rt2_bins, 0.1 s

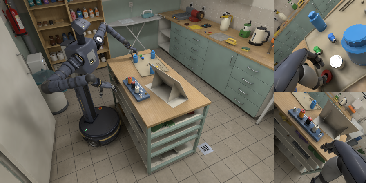R 432 -363 1093, 0 0 -100, 56 83 0, 96, tips 15 -12 123, 21 106 124, 4 106 125, -13 107 122, -28 104 102. L 316 658 883, 0 0 -100, -87 -50 0, 26, tips 15 -27 124, 24 -67 125, 7 -68 125, -10 -40 66, -21 -39 60. Base. Camera 994 -1260 1930, -26 73 -63, 96 29 -5

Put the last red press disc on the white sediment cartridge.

0 128 128 128 128 128 128 0 128 128 128 128 128 128 128 128 128 128 128 128 128 128 128 127 127 128 128 128 128 186 128 128 128 128 128 128 128 128 128 128 128 128 128 128 128 128 128 128
